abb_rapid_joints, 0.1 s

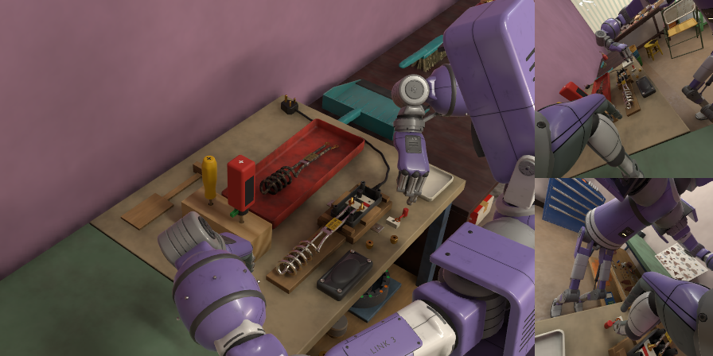R joints 112 59 -85 107 127 -84 -92, 387 -166 917, -1 12 -99, -72 69 9, 9, tips 16 30 124, 15 63 125, 6 43 74, -10 40 66. L joints 112 82 -73 102 122 -78 -58, 435 324 983, 1 0 -100, -23 97 0, 66, tips 15 8 124, 16 -102 125, 6 -43 74, -10 -40 66. Torso joints 373. Base. Camera -154 909 1926, 51 -57 -64, -74 -68 2
T_ROB_R: MoveAbsJ [112.2,59.1,-85.3,107.3,127.2,-84.2,-92.1], vmax, fine, tool0;
T_ROB_R: g_MoveTo 8.6;
T_ROB_R: Set_thumb [15.5,29.8,124.0];
T_ROB_R: Set_index [15.2,63.4,125.3];
T_ROB_R: Set_middle [6.5,43.5,74.3];
T_ROB_R: Set_ring [-10.1,40.3,66.1];
T_ROB_L: MoveAbsJ [112.4,82.2,-73.1,102.1,121.8,-78.1,-58.2], vmax, fine, tool0;
T_ROB_L: g_MoveTo 65.8;
T_ROB_L: Set_thumb [15.4,8.2,124.2];
T_ROB_L: Set_index [15.6,-101.8,125.1];
T_ROB_L: Set_middle [6.1,-43.5,74.0];
T_ROB_L: Set_ring [-10.1,-40.3,65.9];
Set_torso [372.8];
Set_base [0.0,0.0,0.0];

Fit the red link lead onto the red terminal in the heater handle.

T_ROB_R: MoveAbsJ [112.2,59.5,-87.3,106.9,127.1,-82.0,-92.2], vmax, fine, tool0;
T_ROB_R: g_MoveTo 8.9;
T_ROB_R: Set_thumb [16.2,29.8,124.1];
T_ROB_R: Set_index [15.1,63.2,125.3];
T_ROB_R: Set_middle [6.4,44.1,74.3];
T_ROB_R: Set_ring [-10.0,40.3,66.2];
T_ROB_L: MoveAbsJ [112.4,82.1,-73.1,102.0,121.7,-78.1,-58.1], vmax, fine, tool0;
T_ROB_L: g_MoveTo 65.7;
T_ROB_L: Set_thumb [15.4,8.0,124.3];
T_ROB_L: Set_index [15.7,-101.6,125.0];
T_ROB_L: Set_middle [6.1,-43.7,73.8];
T_ROB_L: Set_ring [-10.1,-40.3,66.0];
